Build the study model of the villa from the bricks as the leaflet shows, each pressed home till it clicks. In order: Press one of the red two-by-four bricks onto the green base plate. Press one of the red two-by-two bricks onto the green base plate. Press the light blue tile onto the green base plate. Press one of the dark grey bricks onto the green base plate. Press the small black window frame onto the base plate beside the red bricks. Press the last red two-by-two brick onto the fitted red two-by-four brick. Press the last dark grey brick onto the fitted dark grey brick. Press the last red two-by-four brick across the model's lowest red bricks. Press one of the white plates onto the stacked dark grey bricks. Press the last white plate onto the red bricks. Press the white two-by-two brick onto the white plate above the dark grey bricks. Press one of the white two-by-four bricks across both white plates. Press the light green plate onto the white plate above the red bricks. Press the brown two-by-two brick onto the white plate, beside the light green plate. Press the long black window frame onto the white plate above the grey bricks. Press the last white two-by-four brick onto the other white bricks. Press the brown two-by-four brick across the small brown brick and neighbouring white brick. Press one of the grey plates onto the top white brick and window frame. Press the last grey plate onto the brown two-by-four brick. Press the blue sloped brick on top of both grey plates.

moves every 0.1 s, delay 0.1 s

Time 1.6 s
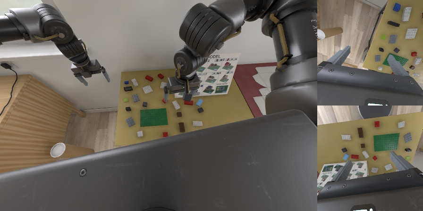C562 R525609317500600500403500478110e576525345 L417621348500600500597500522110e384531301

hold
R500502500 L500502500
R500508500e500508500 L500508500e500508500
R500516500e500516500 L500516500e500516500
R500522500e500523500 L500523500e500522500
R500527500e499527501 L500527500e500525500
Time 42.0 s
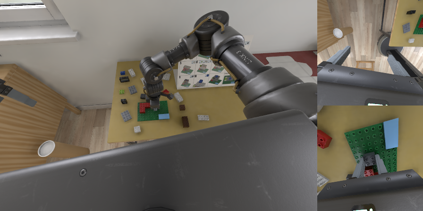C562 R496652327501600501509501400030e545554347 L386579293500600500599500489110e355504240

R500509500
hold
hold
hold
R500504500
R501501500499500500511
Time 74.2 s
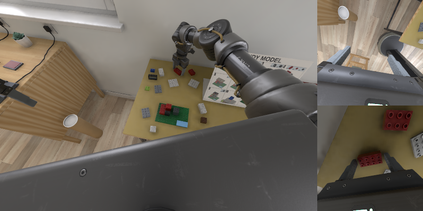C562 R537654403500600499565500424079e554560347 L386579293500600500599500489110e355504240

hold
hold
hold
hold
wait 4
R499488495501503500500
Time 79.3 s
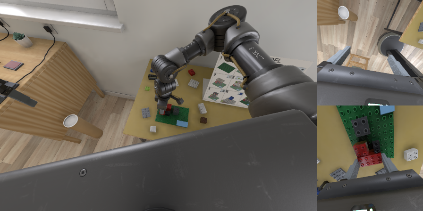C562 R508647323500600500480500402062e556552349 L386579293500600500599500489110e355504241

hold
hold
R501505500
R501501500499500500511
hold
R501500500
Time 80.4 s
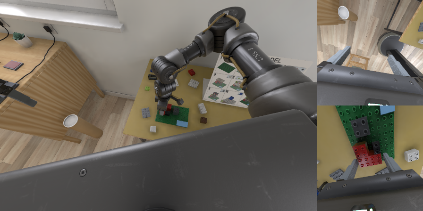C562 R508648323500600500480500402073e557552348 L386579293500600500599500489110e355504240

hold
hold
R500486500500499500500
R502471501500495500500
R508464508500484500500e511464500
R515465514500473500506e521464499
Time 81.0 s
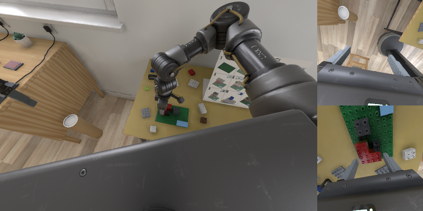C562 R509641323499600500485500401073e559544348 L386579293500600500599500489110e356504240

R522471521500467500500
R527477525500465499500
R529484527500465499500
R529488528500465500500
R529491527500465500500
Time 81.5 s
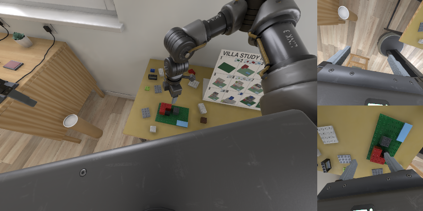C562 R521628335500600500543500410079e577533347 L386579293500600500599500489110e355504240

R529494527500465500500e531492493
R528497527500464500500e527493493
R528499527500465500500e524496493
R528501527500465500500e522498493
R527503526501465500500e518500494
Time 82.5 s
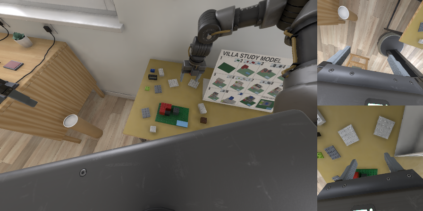C562 R549630363500600499599500513079e598531341 L386579293500600500599500489110e355504240

R523514521501465500500
R522516520501465500500e507513499
R521518518501465500500e505516500
R517519515500467500500e505517500
R513520512500471500500e502517501
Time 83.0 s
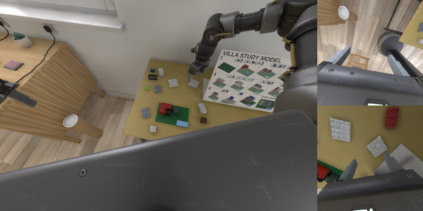C562 R560638373500600500573500569079e601537341 L386579293500600500599500489110e355504240

R507517507500478500500
R503512504501485500500
R501506501501492500500
hold
hold
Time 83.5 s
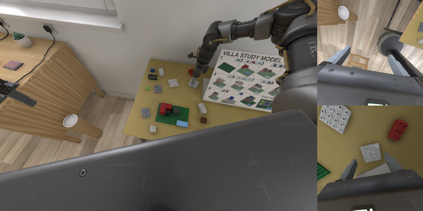C562 R563644376500600500549500587079e601541342 L386579293500600500599500489110e356504240

hold
R502511500
R504522501500501500500
R504526501
R502522501
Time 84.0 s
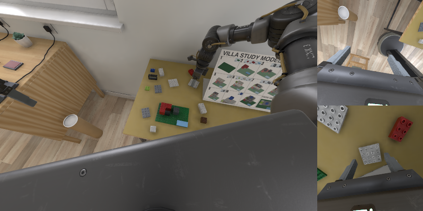C562 R564651376500600500550500586079e600546342 L386579293500600500599500489110e355504240

R501515500
R500508499
hold
hold
R500500500
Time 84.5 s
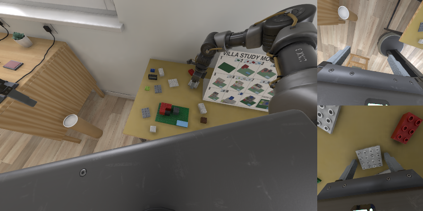C562 R564655376500600500550500586079e600548342 L386579293500600500599500489110e356504240

R500500500500500500468
hold
R500500500
hold
hold
hold
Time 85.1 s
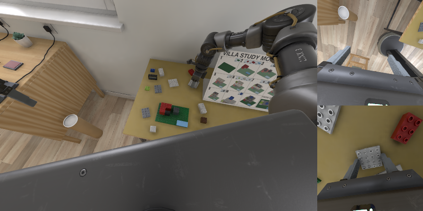C562 R564655376500600500550500586063e600549342 L386579293500600500599500489110e355504240

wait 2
R498488497500499500500
R495476493500497500500
R487471481500495500500
R479474467499494500500
R472479459499493500500
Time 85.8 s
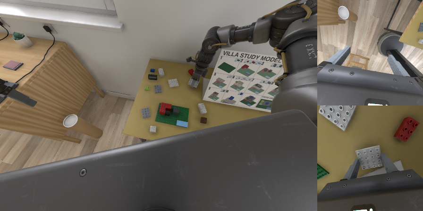C562 R559645369500600500545500589063e602542341 L386579293500600500599500489110e355504240

R470483456500493500500
R470486455500493500500e488488504
R469486454499493500500
R470487453499493500500
R471489453499493500500
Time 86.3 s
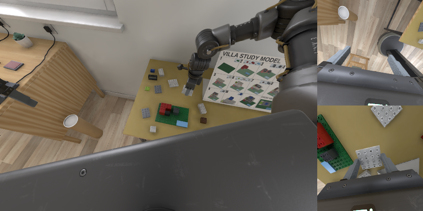C562 R544638345500600500533500594063e596537343 L386580293500600500599500489110e355504240

R470491454499493500500
R470494454499493500500
R472500457500494500500e459500510
R476505463500495501500e459504507
R484511475499496500500
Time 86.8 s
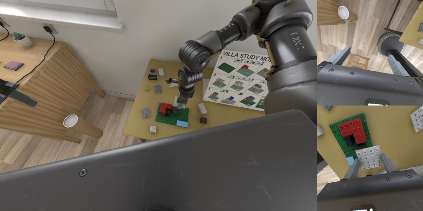C562 R530636323500600501523499597063e576536348 L386579293500600500599500489110e356504240

R492513486499497500500
R497510494
hold
hold
hold
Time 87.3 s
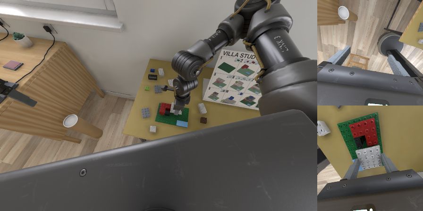C562 R528640319500600500520500598063e571540348 L386579293500600500599500489110e355504240

R501503500
R502507500
R502508500
R501506500501500500500
R501505500
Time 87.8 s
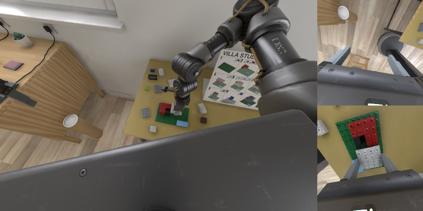C562 R528642319500600500520500598063e571542348 L386579293500600500599500489110e355504240

R500504500
R500502500
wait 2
R500501500
R500502500
R500504500
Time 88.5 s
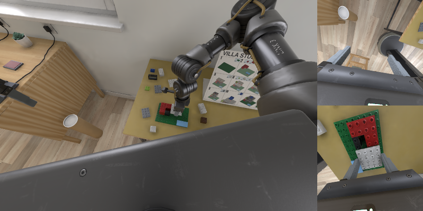C562 R528643319500600500520500598063e571543349 L386579293500600500599500489110e355504240

R500506500
R500507500
R500508500
hold
hold
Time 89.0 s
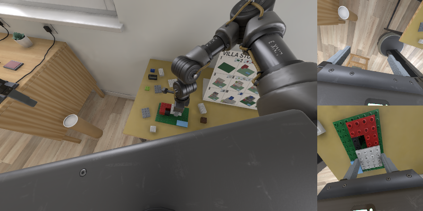C562 R528644319500600501520499598063e571545349 L386579293500600500599500489110e355504241

hold
R501504500
R501501500499500500511
R501500500
hold
hold
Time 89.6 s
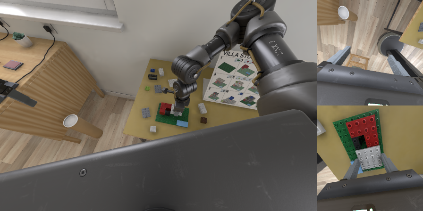C562 R528644319500600500520500598071e572544348 L386579293500600500599500489110e356504240

hold
hold
R500488500
R500476503500499500500
R500472514501496500500
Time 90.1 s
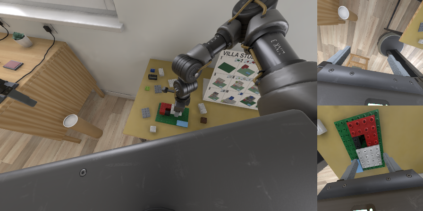C562 R529640319500600500520500598074e573540348 L386579293500600500599500489110e356504240

R500477526500493500506
R501486539500492500500e520483496
R501494548500491500500e516490496
R501500551500491500500e513496498
R500503551500491500500e505500499
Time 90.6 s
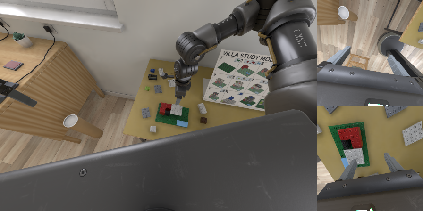C562 R528633339500600500505500600080e580533346 L386579293500600500599500489110e355504240

R500504552500491500500
R500507552501491500500
R500509551501491500500
R500511549501491500500
R500513545501492500500
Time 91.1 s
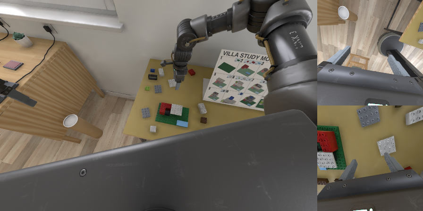C562 R528637366500600500489500599080e577536347 L386579293500600500599500489110e355504240

R500515537501493500500
R500516523501494500500
R500514512
R500508505500498500500
R501503501
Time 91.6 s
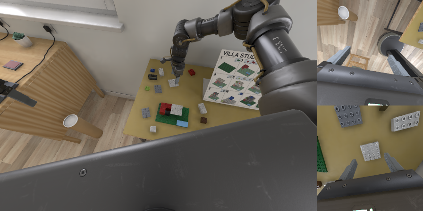C562 R528644377500600500481500598080e572541348 L386579293500600500599500489110e356504240

hold
hold
hold
R499512501
R499523502501501500500
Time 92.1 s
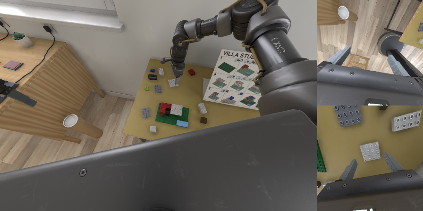C562 R528645377500600500481500598080e571542349 L386579293500600500599500489110e355504240

R499528501
R499523501
R499516500
R500508500
hold
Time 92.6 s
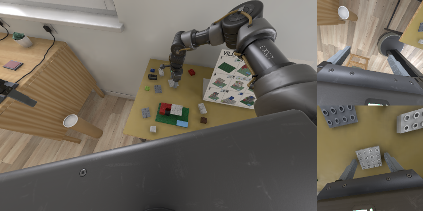C562 R527655378500600501481499598080e569550349 L386579293500600500599500489110e355504240

hold
R500500500500500500468
hold
hold
hold
hold
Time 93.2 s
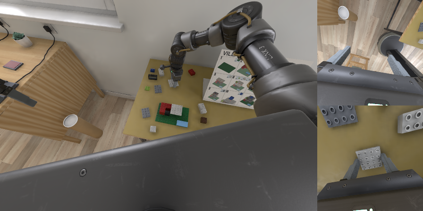C562 R527656378500600501481499598063e569550349 L386579293500600500599500489110e355504240

hold
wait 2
R499487496500501500500
R498475490499503501500
R493469475499506501500
R489472460499509500500e508477498
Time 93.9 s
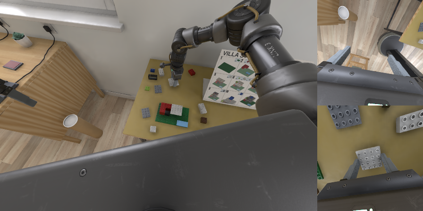C562 R526648373499600500486500599063e572544348 L386579293500600500599500489110e355504240

R487476451500510499500e506482499
R486480448499510499500e501488499
R484482448499509500500e498489500
R485484447499509500500e492491500
R484482447500510500500e485490500
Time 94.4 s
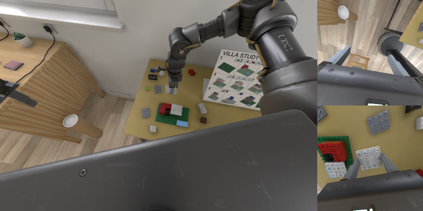C562 R519637347499600500503500600063e572537348 L386579293500600500599500489110e355504240

R484487447499510500500e479494500
R484496449499509500500e474500501
R485506456499508500500
R490513470499506500500
R494515484499504500500
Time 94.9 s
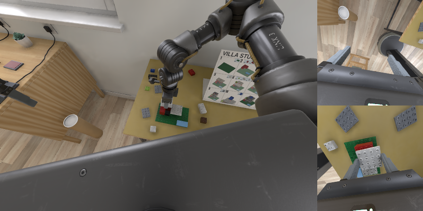C562 R513636324500600500518500598063e560538348 L386579293500600500599500489110e356504240

R498510494
R500504498500501500500
hold
R500500500
hold
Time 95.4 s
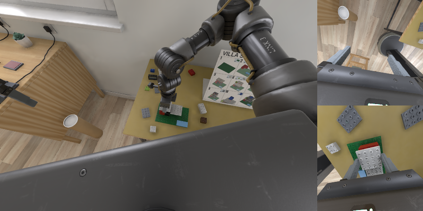C562 R512639322500600500520500598063e559541348 L386579293500600500599500489110e355504240

R500503501
R500508501
R500511500
R500509500
R501505500
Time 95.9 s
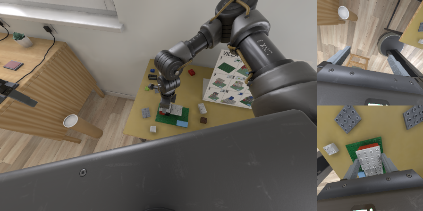C562 R512643322500600500520500598063e558544348 L386579293500600500599500489110e355504240

R502503499
R502502499
R502502500
R501501500
hold
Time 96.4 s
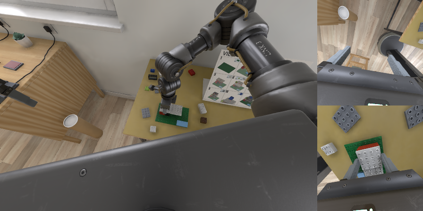C562 R512644322500600500520500598063e559545349 L386579293500600500599500489110e355504240

hold
R500501500
R500503500
R500506500
R500509500
hold
R500509500
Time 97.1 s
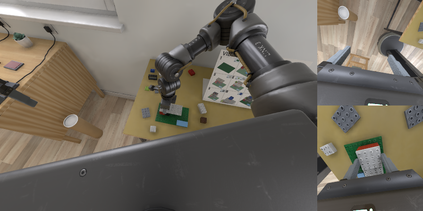C562 R512644323500600500520500598063e559546349 L386579293500600500599500489110e355504241

hold
hold
R500504500
R501501500500500499511
R501500500
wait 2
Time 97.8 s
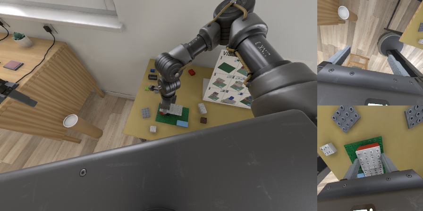C562 R513644322500600500520500598071e558545348 L386579293500600500599500489110e356504240

R500498499
R500493499
R500488500
R500491500
hold
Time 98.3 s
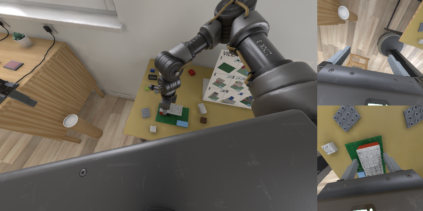C562 R513641322500600500520500598074e559543348 L386579293500600500599500489110e355504240

R501500500
R501500500500500500464
hold
R500500500
hold
hold
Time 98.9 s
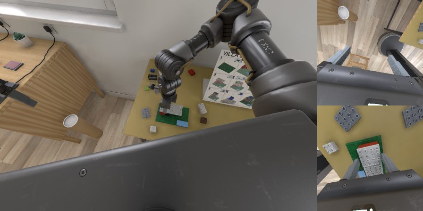C562 R513641322501600500520500598050e559543348 L386579293500600500599500489110e355504240

hold
hold
R500503500
R500506500
R500508500
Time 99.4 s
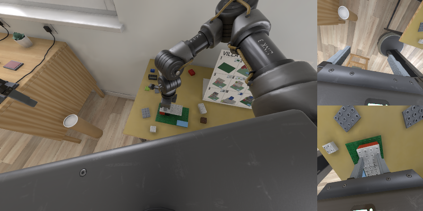C562 R513642322501600500520500598038e558544349 L386579293500600500599500489110e355504240

R500508500
R500510500
R500512500
R500514500
R500515500
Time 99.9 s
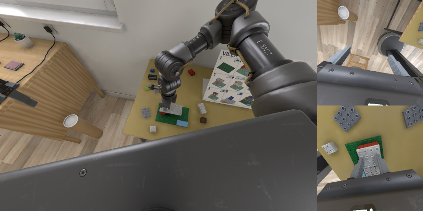C562 R513642323500600501520499598038e558544349 L386579293500600500599500489110e355505241

R500515500
hold
hold
R500514500
R500516500
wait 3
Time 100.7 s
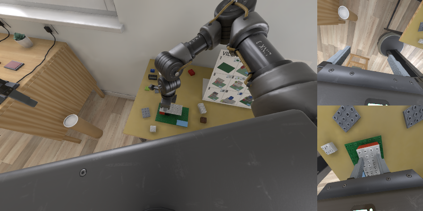C562 R513643323500600501520499598038e558545350 L386579293500600500599500489110e355505241

R500517500
R500518500
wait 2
R500506500e497501500 Le501500500
R500496500
R500493500
hold
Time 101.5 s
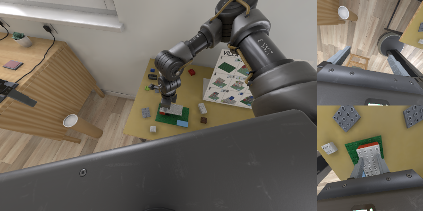C562 R513641322501600500520500598038e558542348 L386579293500600500599500489110e356504239

hold
hold
hold
R498501509500500500474
R496501516499500501500
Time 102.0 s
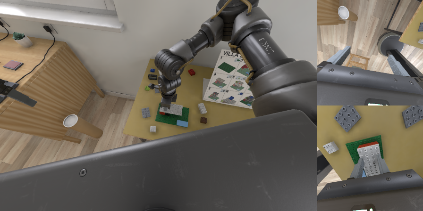C562 R512640323501600500520500598038e559542348 L386579293500600500599500489110e356504240

R497502513
R499503505
R500504501
R500505500
R500506500
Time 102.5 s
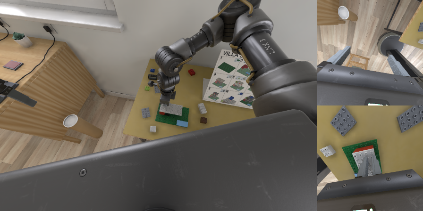C562 R511642327500600499520501598012e560543349 L386579293500600500599500489110e356504240

R500506500
R500508500
R500510500500500500500
R500512500
R500513500
hold
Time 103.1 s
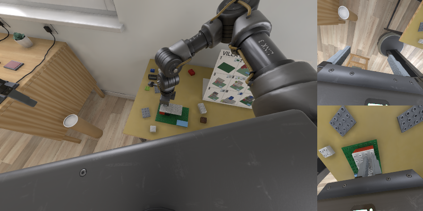C562 R511642328500600500520500598012e560544349 L386579293500600500599500489110e355504241

hold
R500504500
R500496500
R500494500
hold
hold
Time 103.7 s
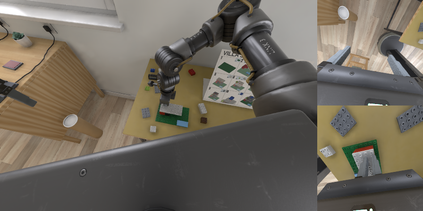C562 R511641327500600500520500598012e560542348 L386579293500600500599500489110e356504240

hold
hold
R495497489500499500536
R489493476500497500500
R482491463500495500500
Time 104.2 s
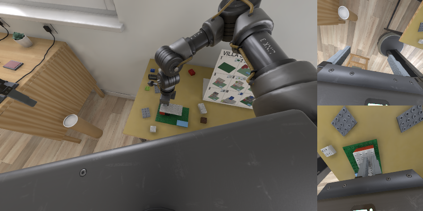C562 R510640324500600500519500598012e556542348 L386579293500600500599500489110e355504240

R478493457500495500500e455495493
R476498454500495499500
R477502454500495499500
R480507458500495500500
R483511464500495501500
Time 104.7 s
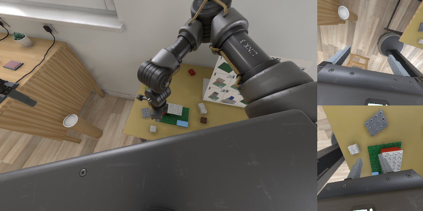C562 R500638302501600500510500599048e531543342 L386579293500600500599500489110e356504240

R489514477
R495514488500498500500
R499509497
hold
R500500500
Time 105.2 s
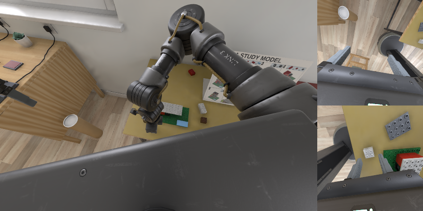C562 R496644293500600500506500600048e524548339 L386579293500600500599500489110e356504240

hold
hold
R498510498499499500500
R497520497
R498523498
